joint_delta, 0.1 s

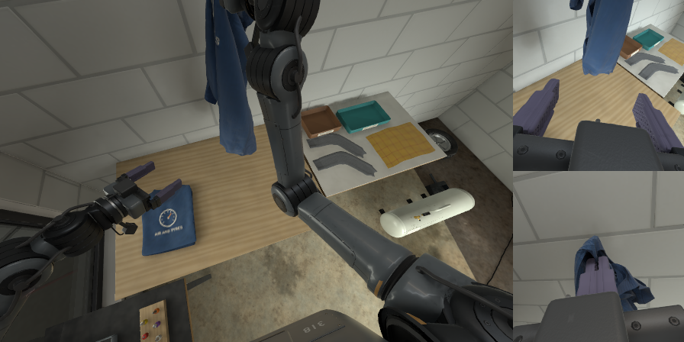R joints 54 -15 -7 102 20 -71 -22, 697 -116 879, 98 17 -9, 17 -98 0, 3. L joints 18 65 -19 130 -39 -8 74, 490 167 563, 59 -70 -41, -76 -64 0, 94. Torso joints 786. Base. Head -18 65. Camera 218 -19 1017, 40 -13 -90, -32 -95 0

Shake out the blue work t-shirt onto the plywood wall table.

R543505501479506480506497 L501500500500500500500500
